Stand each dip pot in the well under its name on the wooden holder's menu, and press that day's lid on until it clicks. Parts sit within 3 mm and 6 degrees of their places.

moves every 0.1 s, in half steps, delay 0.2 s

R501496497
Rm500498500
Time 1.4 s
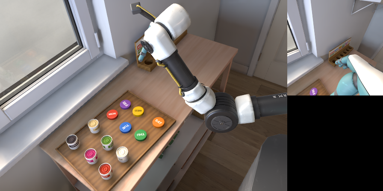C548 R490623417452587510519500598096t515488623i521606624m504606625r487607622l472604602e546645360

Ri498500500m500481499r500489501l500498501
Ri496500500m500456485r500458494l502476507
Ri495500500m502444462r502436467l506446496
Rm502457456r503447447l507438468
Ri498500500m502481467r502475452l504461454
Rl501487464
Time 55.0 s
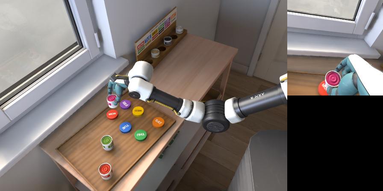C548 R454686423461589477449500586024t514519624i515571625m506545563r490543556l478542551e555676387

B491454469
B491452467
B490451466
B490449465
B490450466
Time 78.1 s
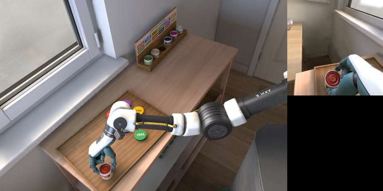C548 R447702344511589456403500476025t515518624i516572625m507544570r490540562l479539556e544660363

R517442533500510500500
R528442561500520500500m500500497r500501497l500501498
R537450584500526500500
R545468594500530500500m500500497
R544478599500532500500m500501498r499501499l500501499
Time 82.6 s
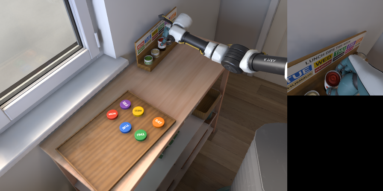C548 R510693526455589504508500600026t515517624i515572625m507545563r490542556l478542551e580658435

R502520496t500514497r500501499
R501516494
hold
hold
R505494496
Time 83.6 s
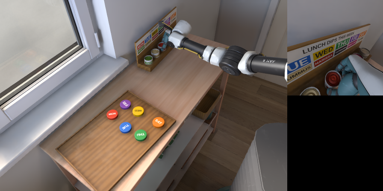C548 R509701526455589504508499600026t514517624i515572626m507545563r490543556l478542551e578659433

R504492495t500495500i500505500
R504486495t501485500i500516500m500499505r500498504l500499504
R505478496t501489500i500514499m500498507r500499503l500499503
R508462494t501493500i500509499m500498507r500498507l501498506
R505448486t501500500i501502500m500500506r500499504l500499503
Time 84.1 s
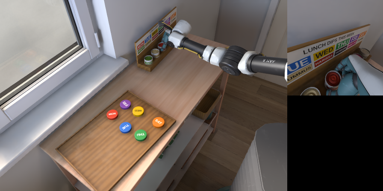C548 R509700526455589504508499600036t514511624i514579626m507545563r490542556l478541551e578658433

R489456458m500500505l500500503
R468470429r500500502l500500502
R456484411498498501500r500500502
R450490405
R451494404r500500502l500500501
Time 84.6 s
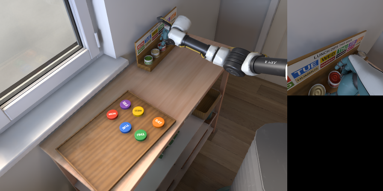C548 R507691519455589505509499600046t515505624i515589626m507543573r490540563l478540557e583662433

R450494405500498500500r500500502
R451496404
R451496407500496500500
R451496407l501499501
R451496407
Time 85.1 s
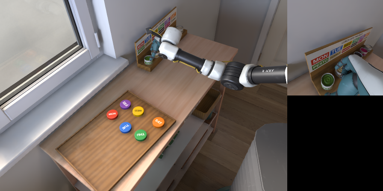C548 R492690491454589504507500600046t515505624i515589626m507543574r490540566l478540559e576673420

R451496404
R451496407500498500500
R451496407
R451498407500498500500
R451496407
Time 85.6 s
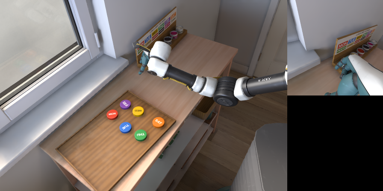C548 R479690468454589503506499600046t515505624i515589626m507543574r490540566l479539560e567676406

R453498406500498500500
R450496405
R451500407500498500500
R451506407
R453518410500498500500
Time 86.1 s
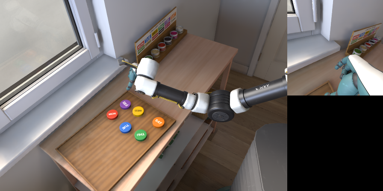C548 R464690441454589502504499600046t515505624i515589626m507543574r490540566l479539560e555674385

R455530412498498501500
R458538417498498501500
R467536435500498500500
R476530451
R489516476
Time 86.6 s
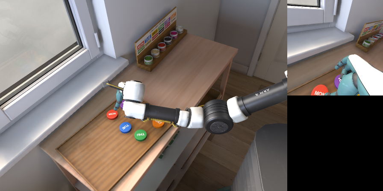C548 R453697420455589501503500600046t515505624i515589626m507543574r490540566l479539560e550670373

R497504490
hold
hold
R497514500t500504500i500497500
R490528500
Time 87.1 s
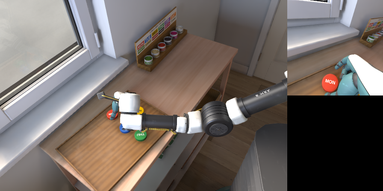C548 R449702413455589501502500600046t515505624i515589626m507543574r490540566l479539560e549668370

R493528500i500497500
R497518500t500503500i500498500
Rt500507500i500493500m500500498r500500498l500501498
Rt500502500i500499500m499500500r499500500l500501500
R503500498500498500500t500499500m500500501
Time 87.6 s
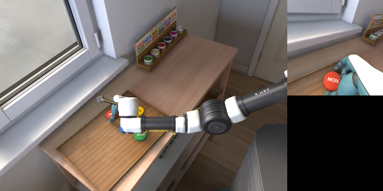C548 R447708414455589501502500600041t515509624i515585626m507543574r490540566l479539560e548666371

Rt499497500r500500501l500500501
Rt499496500i500503500m500500501
Rt499504500i500496500
Ri499496500
hold
Rt499504500i499496500
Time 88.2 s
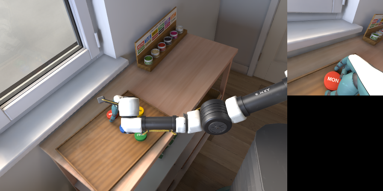C548 R447708414454589501501500600035t516512625i515582626m506543574r490540566l479539560e548667371

Rt499504500i500495500
hold
Rt499504500i500494500
Rt499501500i500498500
Rt500506499i501493499m500500499r500500499l500500499
Rt500511498i501489498m500500497r500500497l500500497
Rt500514498i501486498l501500497
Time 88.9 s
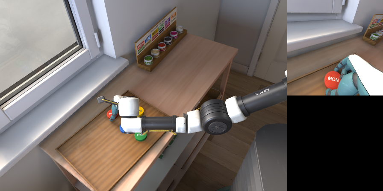C548 R447708414454589501501500600032t516514625i515578626m506543574r490540566l479539560e548667371

Ri501488498m500500497r500500497
R502498496t500515498i501487498m500500497r500500497l501501498
R502490496m500500497l500500498
R502478499t500514498m500500497r500500497l500500498
R509456508m500500497r500500497l500500498
R517438520
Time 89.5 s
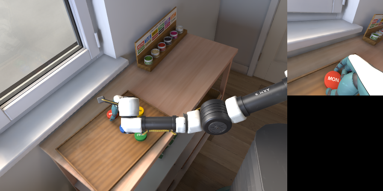C548 R447708414455589500501500600030t515516624i515577625m506543569r490540561l479540555e548667371

R531438542t501514498m500500497r500501497l500501498
R541442562
R550456575m500500497l500501498
R553468578
R554482580m500501498r499501499l500501499
